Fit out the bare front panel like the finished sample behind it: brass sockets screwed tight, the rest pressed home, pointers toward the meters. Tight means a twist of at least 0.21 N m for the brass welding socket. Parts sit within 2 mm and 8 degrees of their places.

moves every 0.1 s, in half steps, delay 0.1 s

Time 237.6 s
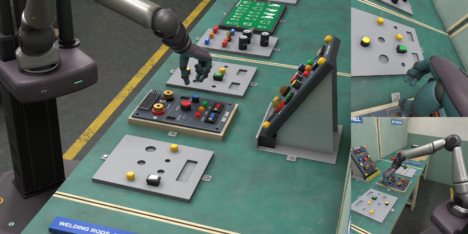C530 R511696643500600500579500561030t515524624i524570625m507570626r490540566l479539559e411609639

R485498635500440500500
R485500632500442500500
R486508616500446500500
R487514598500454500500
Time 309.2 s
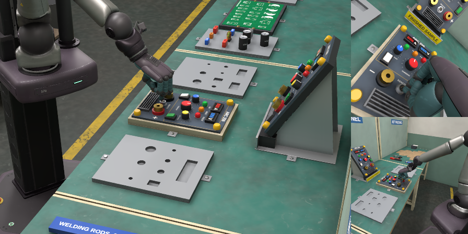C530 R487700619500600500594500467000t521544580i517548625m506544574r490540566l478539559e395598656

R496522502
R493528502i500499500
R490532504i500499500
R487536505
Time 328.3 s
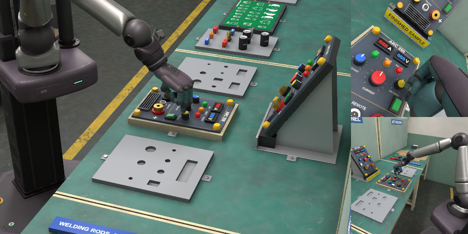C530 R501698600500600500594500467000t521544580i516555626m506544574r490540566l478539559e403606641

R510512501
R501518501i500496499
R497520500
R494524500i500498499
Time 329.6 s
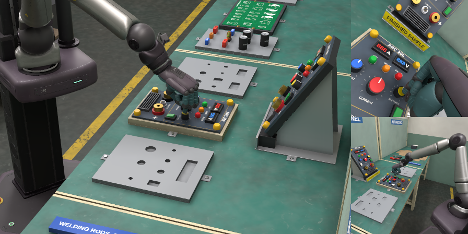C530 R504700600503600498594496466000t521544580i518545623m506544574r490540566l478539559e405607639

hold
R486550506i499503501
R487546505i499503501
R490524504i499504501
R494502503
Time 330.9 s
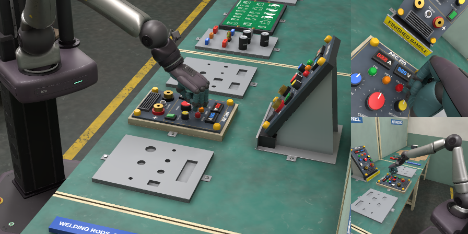C530 R511699601500600500594500467000t521544580i517548625m506544574r490540566l478539559e411609639

R499518501
R496518502i500499500
R493524502i500501501
R492530503i500500501
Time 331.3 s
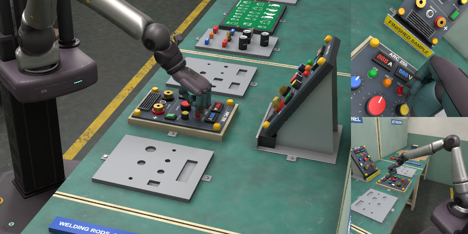C530 R512701601501600500594499467000t521544580i518546624m506544574r490540566l478539559e412610639

R490534504i499504501
R487540505
R486546506i499505502
R483550506i499506502
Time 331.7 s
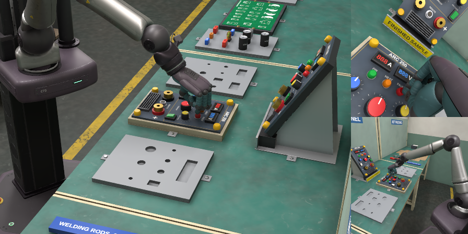C530 R513701601502600499594498467000t521544580i518544623m506544574r490540566l478539559e412610638

R483552506
hold
Ri499504501
Ri499505502
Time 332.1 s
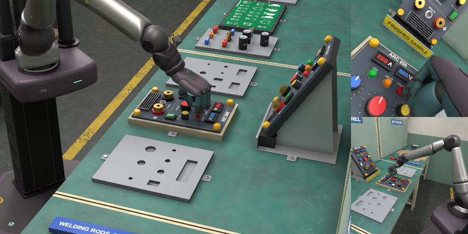C530 R512701601503600499594497466000t521543581i518544623m506544574r490540566l478539559e412610638

Ri499506502
hold
R487546505i499507502
R490524504e501508490
R496500502i498508503e498502496
R501490496
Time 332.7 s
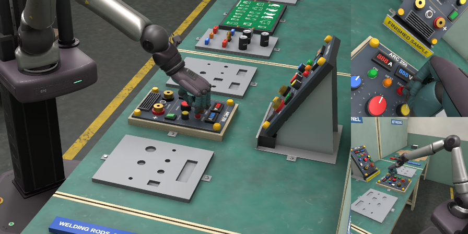C530 R512701601502600499594498467000t521543581i518545623m506544574r490540566l478539559e412610638

R511486486i498509503
R528486468i498510503
R541488451i499503501
R551492441i501496499
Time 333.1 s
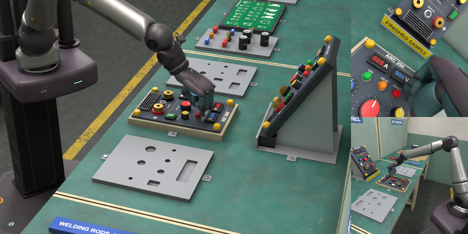C530 R515700598500600500594500467000t521544580i516554626m506544574r490540566l478539559e413611637

R551496438i501494498
R543500450
R530504463
R516510477i500499500
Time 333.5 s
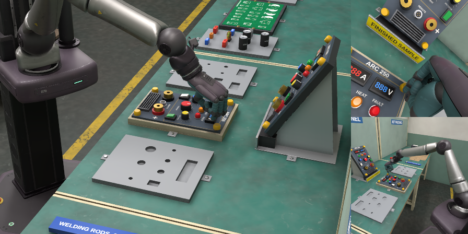C530 R523700588500600500594500467000t521544580i517548624m506544574r490540566l478539559e420620630

R505512489
R500518497
R496522502
R494526503
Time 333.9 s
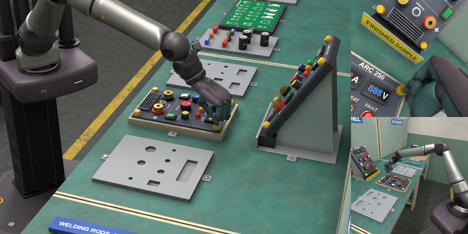C530 R525701587500600500594499467000t521544580i517547624m506544574r490540566l478539559e421621629

R492532503i500501500
R490538504i500502501
R489546503
R487550505
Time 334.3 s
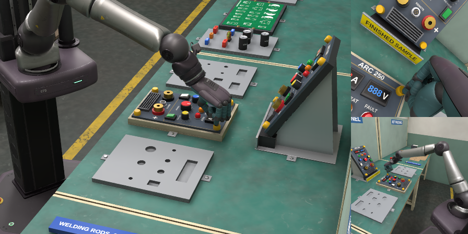C530 R525702587502600499594497467000t521544580i518545624m506544574r490540566l478539559e421621629

R486556506
hold
R486558506i499504501
hold
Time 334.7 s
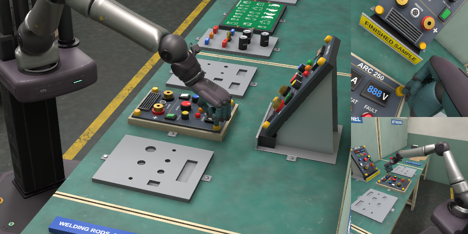C530 R525702587504600499594496466000t521544580i518544623m506544574r490540566l478539559e421621629

hold
R490526504i499503501
R494502506i499504501
R495492511i499504501
R492488526i499505502
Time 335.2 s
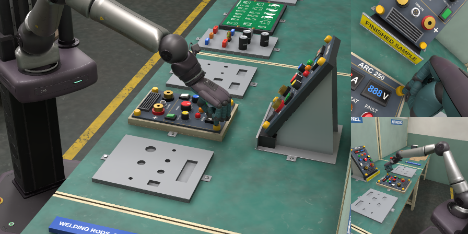C530 R525702587501600500594499467000t521544580i518546624m506544574r490540566l478539559e421621629

R487486548
R482488568i499507502
R482494565i500501500
R486504550i500499500
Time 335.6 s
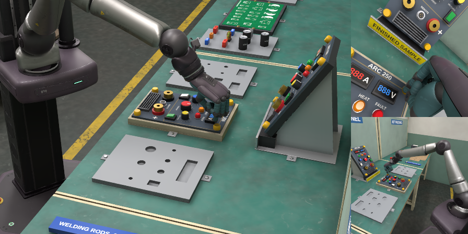C530 R523700594500600500594500467000t521544580i517550625m506544574r490540566l478539559e420616634

R489510529i500499500
R493514513
R494516506
R494518503
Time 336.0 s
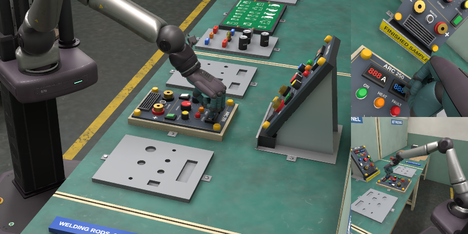C530 R522702599500600500594500467000t521544580i517548624m506544574r490540566l478539559e419615636

R494522503
R492530503
R490536504
R490542504
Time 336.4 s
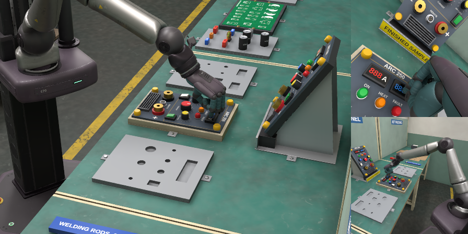C530 R522702599502600499594498467000t521544580i517546624m506544574r490540566l478539559e419615636

R487546505
R486552506
hold
R486554506
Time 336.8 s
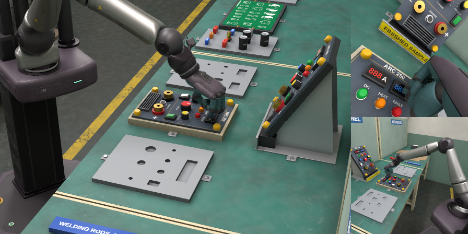C530 R522702599503600499594496466000t521544580i518545624m506544574r490540566l478539559e419615636

Ri499504501
hold
hold
R490524504i499505502
R496500504
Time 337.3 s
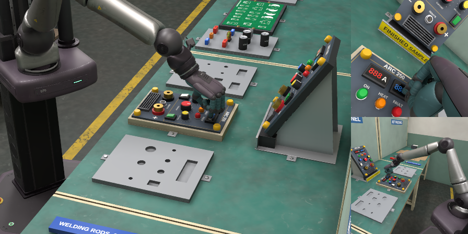C530 R522703599503600499594497466000t521544580i518546624m506544574r490540566l478539559e419615636

R500488508i499506502
R502484516i499505501
R509482534
R515484551i500501500
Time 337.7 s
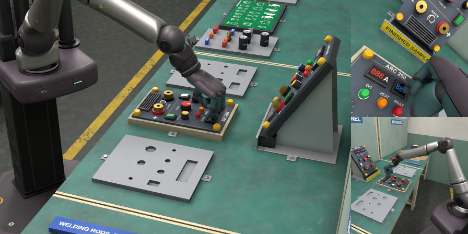C530 R522701601500600500594500467000t521544580i517548625m506544574r490540566l478539559e420614637

R518490562
R520496563i500501501
R515502551
R509506537i500501500
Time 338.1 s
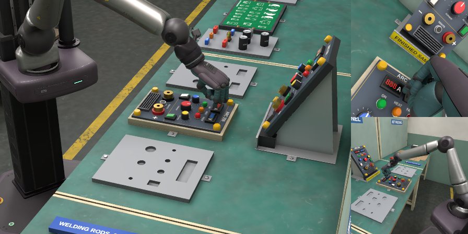C530 R526700610500600500594500467000t521544580i517548625m506544574r490540566l478539559e422612643

R505510521
R502514510i500499500
R499516504
R496518502
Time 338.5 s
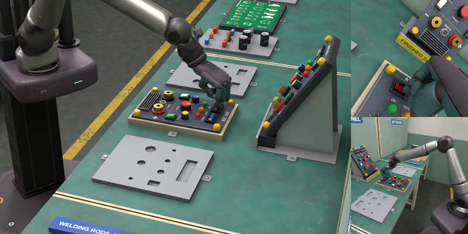C530 R527702613500600500594500467000t521544580i517547624m506544574r490540566l478539559e423612644

R493522502i500501500
R490528502
R490534502
R487540502
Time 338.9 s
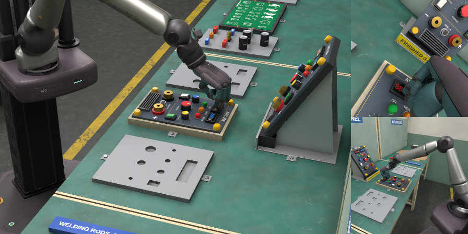C530 R527703613502600499594498467000t521544580i518545624m506544574r490540566l478539559e424612644

R487544502
R486550503i499503501
hold
R485550505i499504502
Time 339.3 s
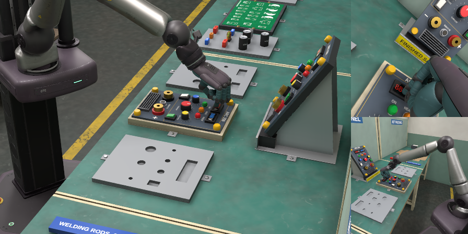C530 R527703613503600499594497467000t521543580i518544623m506544574r490540566l478539559e424612643

hold
Ri499505502
Ri499507502
R483552503
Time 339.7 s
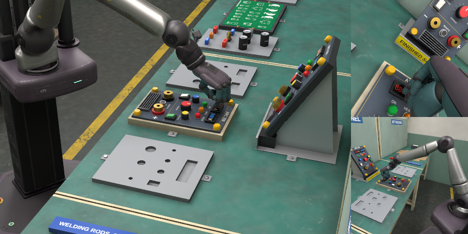C530 R527703613504600499594496467000t521544580i518545623m506544574r490540566l478539559e423612644

R486548503
R490524502i499506502
R496500502
R500488503i499506502
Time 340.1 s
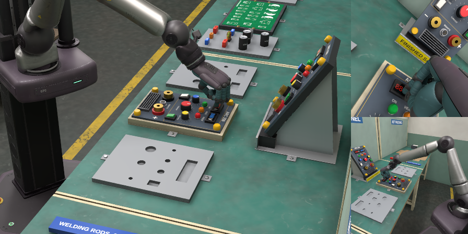C530 R527702613503600500594497467000t521544580i518546624m506544574r490540566l478539559e423612643

R506480506i498508502
R519478518
R532478528i500502501
R540486536i500499500e529510511
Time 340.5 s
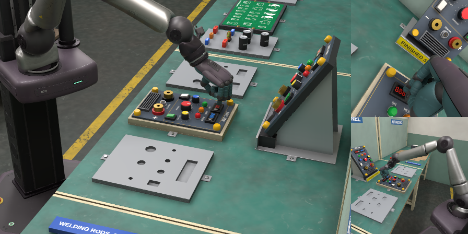C530 R528700614500600500594500467000t521544580i517550625m506544574r490540566l478539559e424612644

R543494536i500498499
R535500530
R525504521
R513508512
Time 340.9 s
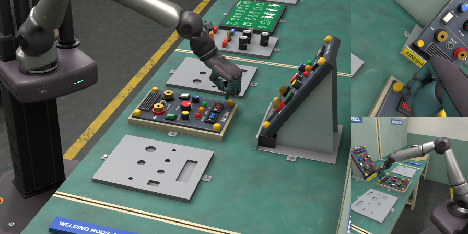C530 R535700620500600500594500467000t521544580i518546624m506544574r490540566l478539559e429614647

R504512507i500502501
R500512503
R497510500
R497512500
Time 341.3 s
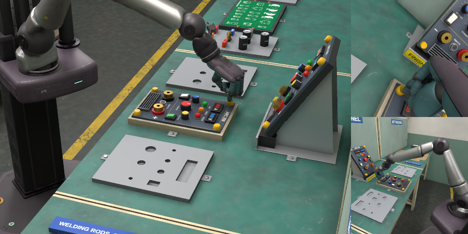C530 R536701620500600500594500467000t521544580i518547624m506544574r490540566l478539559e430614647

R494518500
R493524502i499502501
R490530502
R490536502i499504501
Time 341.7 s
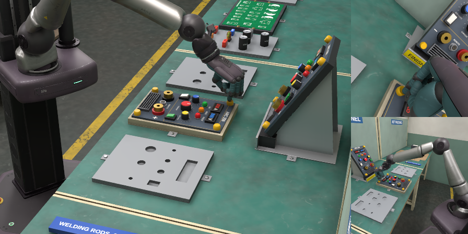C530 R537702620501600500594498467000t521544580i518545623m506544574r490540566l478539559e430614647

R487542502i499504501
R484548502i499505502
R483554503
hold
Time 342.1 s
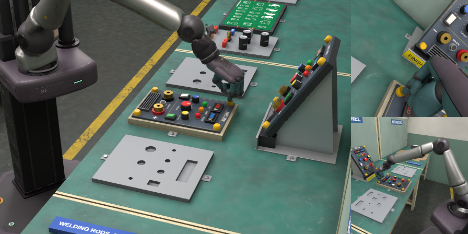C530 R537702620503600499594497467000t521544580i518545623m506544574r490540566l478539559e430614647

hold
R484556502
Ri499507502
Ri498508502
Ri498509503
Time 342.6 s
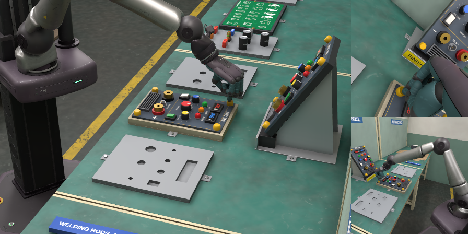C530 R537702620504600499594496467000t521544580i518545623m506544574r490540566l478539559e430614647

R484550502i498509503
R489526503i498511503
R494500500i498509503
R497480500
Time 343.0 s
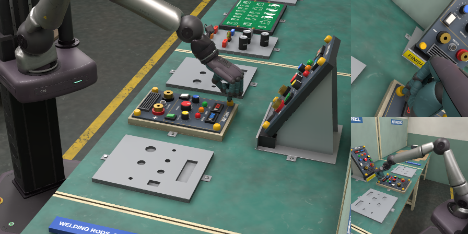C530 R536702621503600500594498467000t521544580i517546624m506544574r490540566l478539559e430614647

R497458497i498509502
R489430495
R470410491i500498500
R440406482i501497499
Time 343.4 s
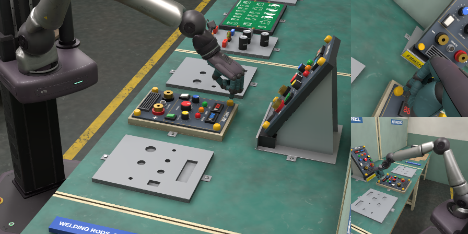C530 R536696620500600500594500467000t521544580i517552626m506544574r490540566l478539559e427612648

R410416470i501497499
R386434460
R372452455i500498500
R366470452
